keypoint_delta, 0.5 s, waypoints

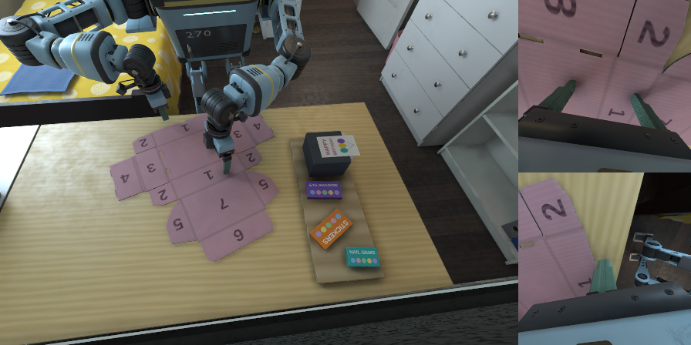R -319 620 602, 1 100 0, -47 0 88, 0. L -117 637 439, -13 99 -7, 48 0 -88, 100. Base. Camera 653, 2 86 52, 100 -2 0

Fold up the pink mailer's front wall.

R500527498500500501501500501 L500511500502500496498500504 B500500500
